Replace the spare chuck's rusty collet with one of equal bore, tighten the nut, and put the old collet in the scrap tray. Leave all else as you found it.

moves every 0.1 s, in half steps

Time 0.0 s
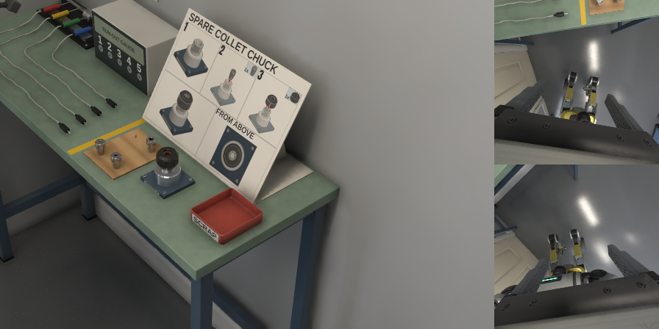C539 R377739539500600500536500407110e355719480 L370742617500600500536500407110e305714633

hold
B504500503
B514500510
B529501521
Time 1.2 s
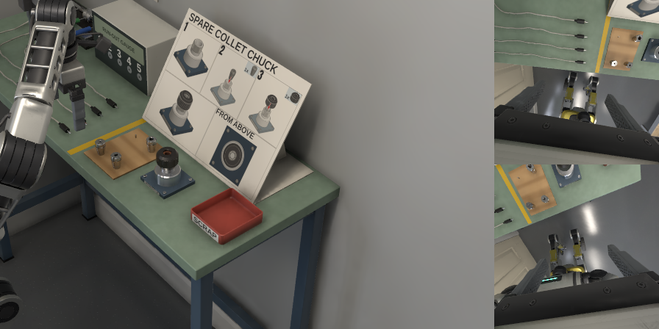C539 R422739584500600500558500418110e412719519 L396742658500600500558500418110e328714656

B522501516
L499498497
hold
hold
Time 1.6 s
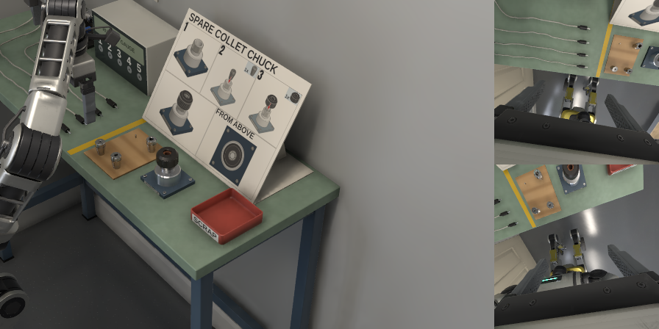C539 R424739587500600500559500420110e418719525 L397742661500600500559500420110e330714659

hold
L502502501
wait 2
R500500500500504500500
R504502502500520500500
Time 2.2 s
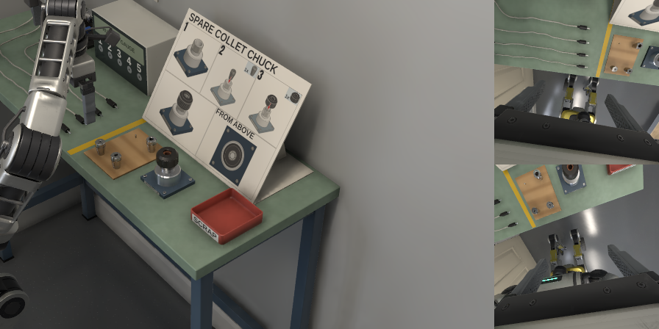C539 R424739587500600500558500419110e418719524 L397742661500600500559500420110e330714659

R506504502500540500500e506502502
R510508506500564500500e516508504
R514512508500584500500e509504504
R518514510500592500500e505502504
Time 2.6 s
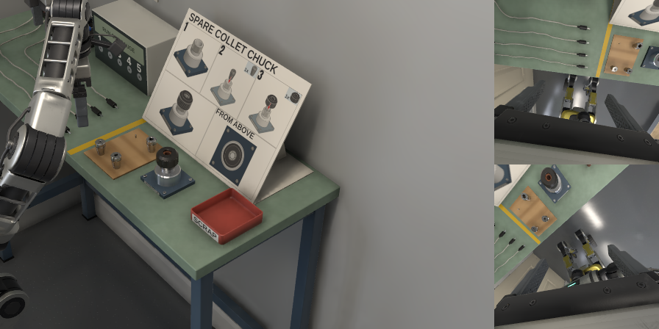C539 R426741589500600500518500402110e420719525 L397742661500600500559500420110e330714659

R520516510500594500500e508504506
R525520513500594500500e508504506
R527522513500594500500e512506507
R529522514500594500500e511506509
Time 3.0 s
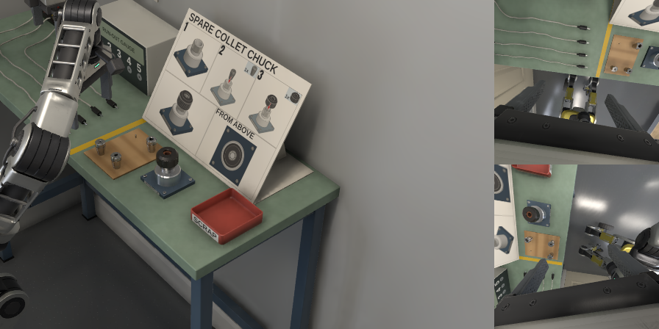C539 R431745591500600500450500413110e421720527 L397742661500600500559500420110e330714659

R532524516500594500500e513508510
R533526518500594500500e515508511
R533526518501594498500e514506513
R534526517501594498500e517508511
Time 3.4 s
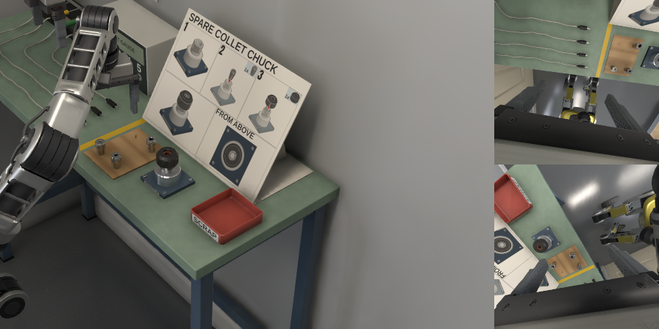C539 R438750595500600500406500466110e424722529 L397742661500600500559500420110e330714659

R533526518500594500500e512506514
R533526518500594500500e513508514
R532526518501594498500e512508514
R532526516501594498500e514510513
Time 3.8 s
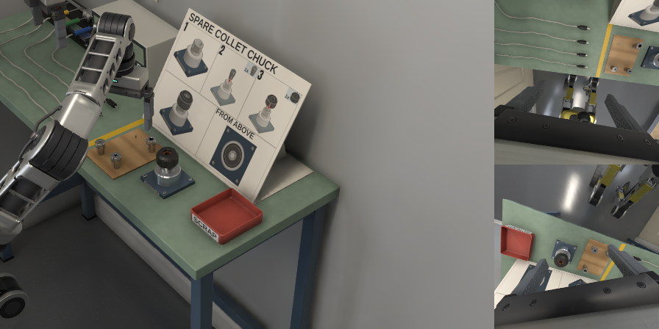C539 R445756599500600500406500535110e427723532 L397742661500600500559500420110e330714659

R534526517500594500500e513508516
R533526518500594500500e514510519
R533526518500594500500
R534526517500594500500e512508518
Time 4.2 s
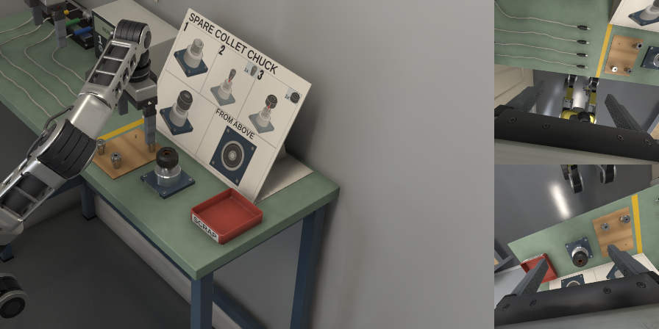C539 R453762602500600500451500587110e430725537 L397742661500600500559500420110e330714659

R532524516501594498500e510508517
R530524517501594498500e515512517
R528522516500594500500e510510517
R527520513500594500500e513510516
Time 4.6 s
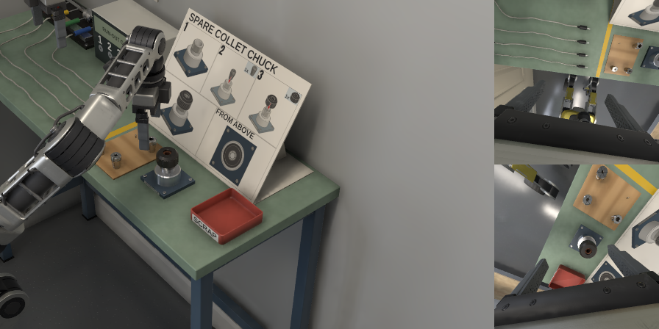C539 R459766605500600500511500599110e433727541 L397742661500600500559500420110e330714659

R523518512500594500500e506508516
R520516510500594500500e508510512
R516514509500594500500e506506511
R515512506500594500500e505506509
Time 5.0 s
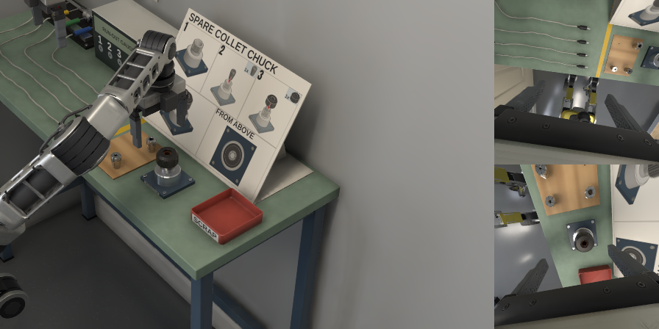C539 R464770608500600500578500562110e434729544 L397742661500600500559500420110e330714659

R513510505500590500500e503506508
R510508506500574500500e501502507
R507504505500554500500
R504502502500528500500
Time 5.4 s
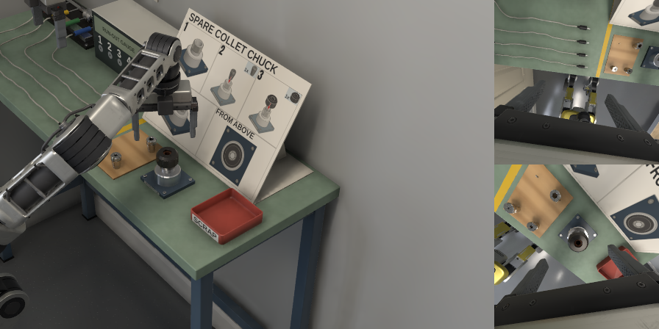C539 R466772609500600500599500512110e435729546 L397742661500600500559500420110e330714659

hold
R500500500
R500500500500500500500
hold
R500504500500502500460
R501518503500508500460
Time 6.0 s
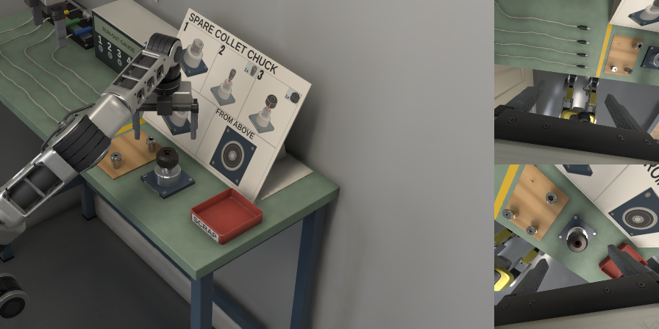C539 R466772609500600500600500508110e435729546 L397742661500600500559500420110e330714659

R504538506500514500460
R505560509500518500490
R505574509500520500500
R502564505500520500500
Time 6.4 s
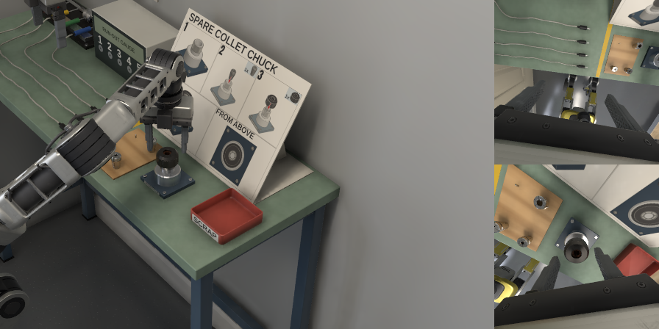C539 R467784611500600500600500495064e437732546 L397742661500600500559500420110e330714659

R500546500500516500500
R500522500501510498500
hold
R500500500
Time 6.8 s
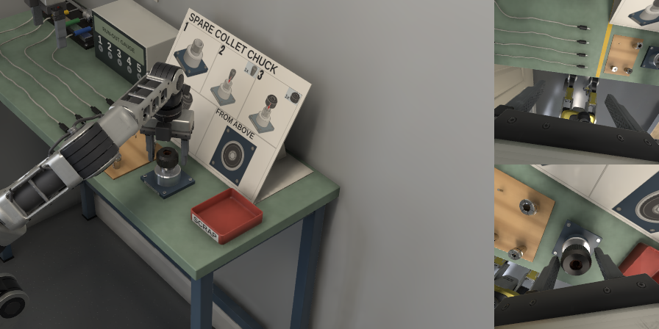C539 R467790611500600500599500486064e438732545 L397742661500600500559500420110e330714659

hold
R500500500500500500460
R500498500500500500460
R500500500499500502460
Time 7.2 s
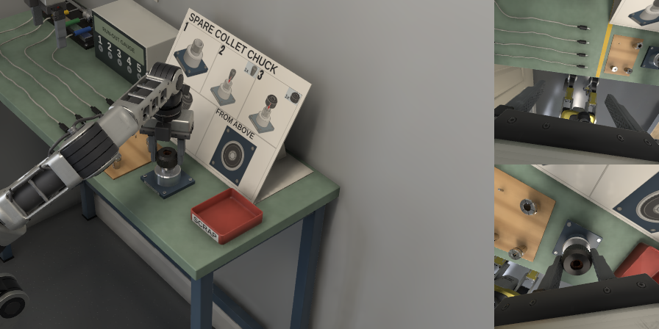C539 R467790611500600500599500487049e438732545 L397742661500600500559500420110e330714659

R502500501500500500490
R502500501500492500490
R502500501500454500490
R502500501500412500500e524528490
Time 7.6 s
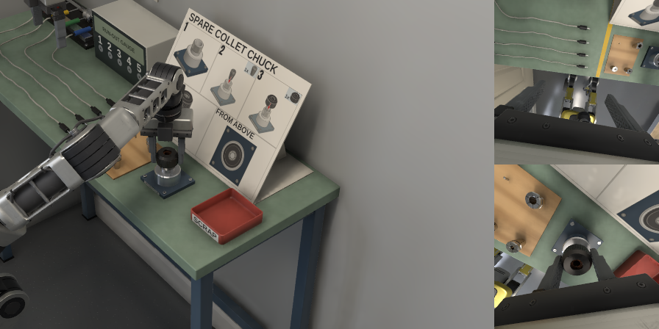C539 R467790611500600500600500499049e439733545 L397742661500600500559500420110e330714659

R502498501500390500500
R502498501500386500500
R502498501500388500500
R502498501500388500500
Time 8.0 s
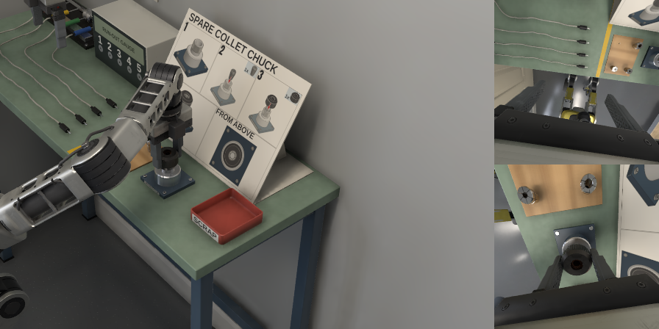C539 R467790611500600500569500572049e443739543 L397742661500600500559500420110e330714659

R502498501500388500500
R502498501500388500500
R502498501500388500500e506510500
R502498501500388500500
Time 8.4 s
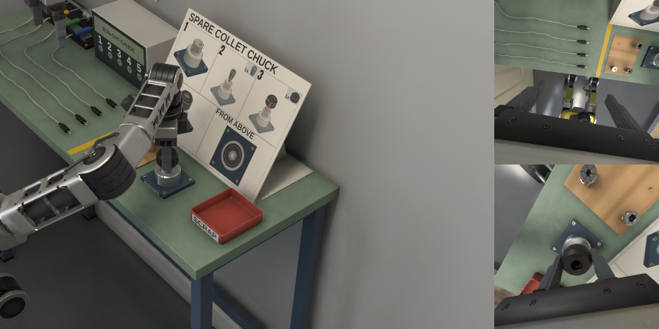C539 R467790611500600500484500599049e446743542 L397742661500600500559500420110e330714659

R502498501500388500500e504508502
R502498501500388500500
R502498501500388500500
R501498503500388500500
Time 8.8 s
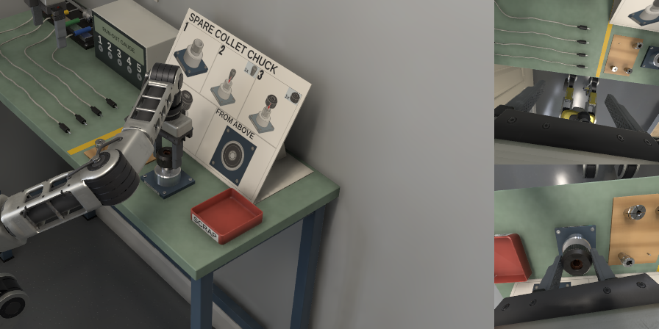C539 R467790611500600500417500556049e447746542 L397742661500600500559500420110e330715659

R501498503500386500500
R501498503500386500500e506510502
R501498503500388500500
R501498503500388500500
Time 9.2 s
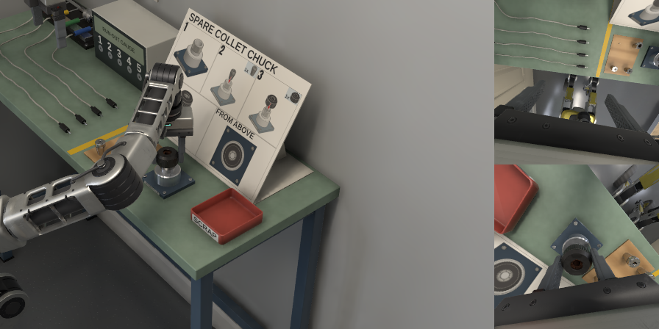C539 R467790611500600500403500476049e449749542 L397742661500600500559500420110e330714659

R501498503500388500500
R501498503500388500500
R501498503500388500500e504508502
R501498503500388500500
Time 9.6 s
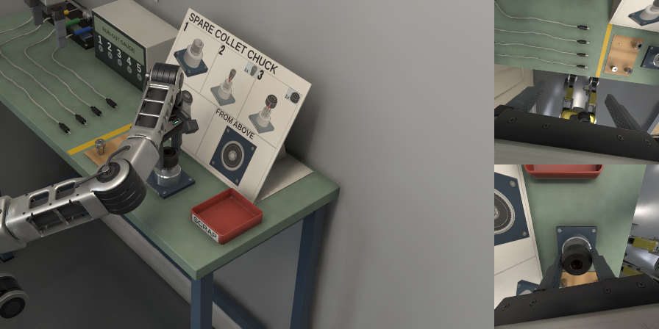C539 R467790611500600500451500413049e450752543 L397742661500600500559500420110e330714659

R499498502500388500500
R499498502500386500500
R499498502500386500500
R499498502500388500500e501506503
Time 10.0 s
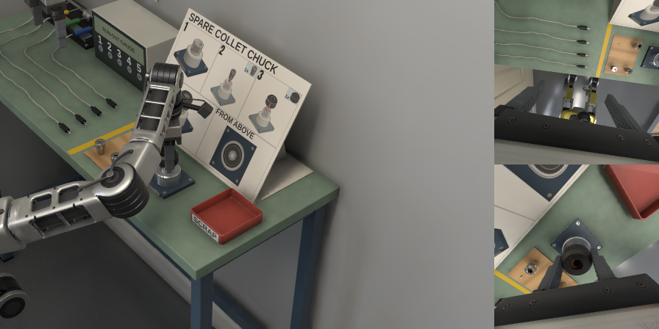C539 R467790611500600500522500402049e452755543 L397742661500600500559500420110e330714659

R499498502500390500500
R500498500500396500500
R500500500500434500500
R500500500500476500500
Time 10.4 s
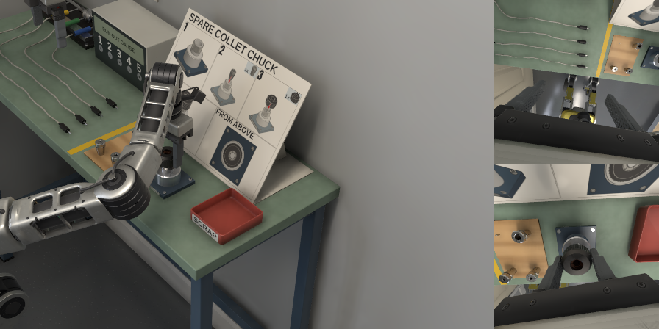C539 R467790611500600500580500440049e452756544 L397742661500600500559500420110e330714659

hold
hold
R500500500500500500511
hold
hold
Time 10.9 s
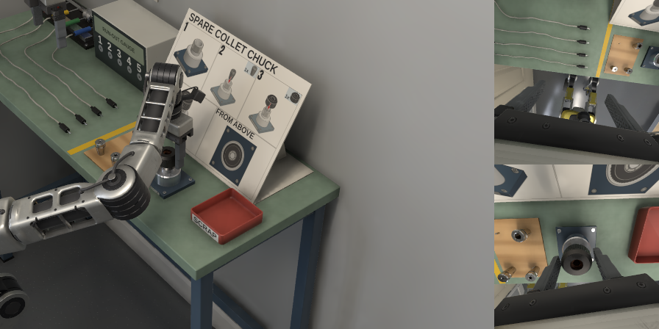C539 R467790611500600500580500440060e452756544 L397742661500600500559500420110e330714659

hold
R500500500500508500500
R500500500500548500500
R500500500500588500500
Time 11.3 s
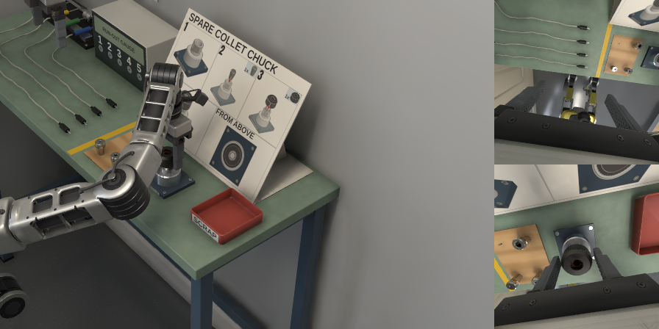C539 R467790611500600500570500429060e452756544 L397742661500600500559500420110e330714659

R500498500500608500500e494484498
R500498500500612500500
R500500500500612500500
R500502500500612500500
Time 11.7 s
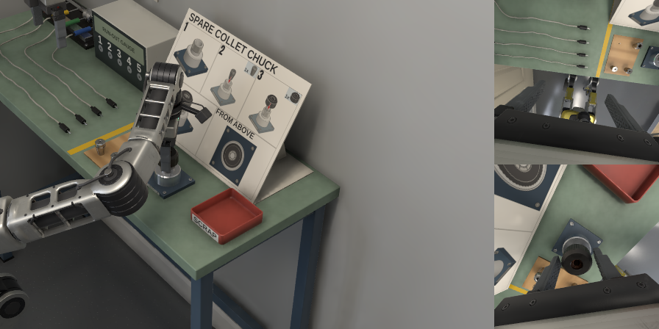C539 R467790611500600500486500401060e451753543 L397742661500600500559500420110e330714659

R500500500500614500500e493486495
R500500500500614500500
R500498500501612498500
R500500500501612498500
